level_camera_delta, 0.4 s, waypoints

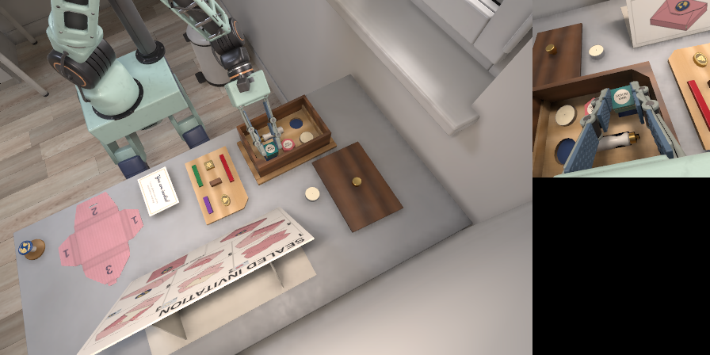R -58 685 386, 30 66 -69, -89 -6 -45, 33. Base. Camera 748, -9 92 39, 100 9 0

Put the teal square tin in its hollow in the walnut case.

R497511502500500500494 B500500500
